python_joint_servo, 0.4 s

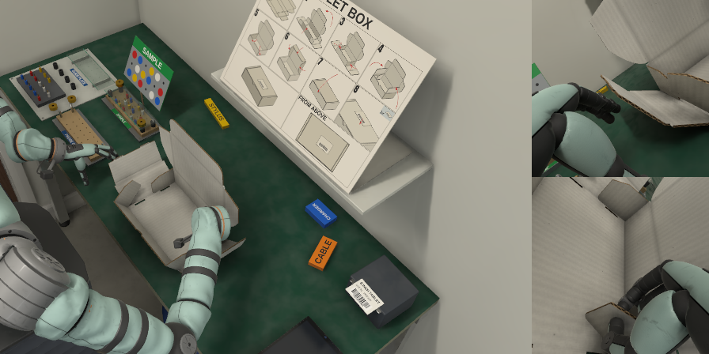R joints 32 30 -40 91 68 -67 -4, 469 -86 30, 7 -3 -100, 46 89 0, 0, tips 14 30 90, 16 42 91, 6 38 50. L joints 32 74 -83 129 -19 -57 137, 353 219 62, 30 -29 -91, -94 6 -34, 81, tips 13 10 103, 18 -89 104, 4 -86 105. Torso joints 297. Base. Camera 11 -763 1216, 45 47 -76, 77 -63 6
right.servo_j([0.564, 0.530, -0.697, 1.596, 1.193, -1.162, -0.074])
right.gripper.move(0.000)
right.move_thumb(0.014, 0.030, 0.090)
right.move_index(0.016, 0.042, 0.091)
right.move_middle(0.006, 0.038, 0.050)
left.servo_j([0.559, 1.297, -1.457, 2.247, -0.327, -0.998, 2.391])
left.gripper.move(0.081)
left.move_thumb(0.013, 0.010, 0.103)
left.move_index(0.018, -0.089, 0.104)
left.move_middle(0.004, -0.086, 0.105)
torso.move(0.297)
base.move(0.000, 0.000, 0.000)

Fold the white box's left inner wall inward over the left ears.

right.servo_j([0.560, 0.523, -0.698, 1.562, 1.204, -1.140, -0.110])
right.move_thumb(0.018, 0.050, 0.078)
right.move_index(0.020, 0.027, 0.078)
right.move_middle(0.005, 0.038, 0.053)
left.servo_j([0.566, 1.161, -1.418, 2.293, -0.126, -1.251, 2.295])
left.move_thumb(0.013, 0.008, 0.104)
left.move_index(0.018, -0.087, 0.105)
left.move_middle(0.004, -0.088, 0.105)
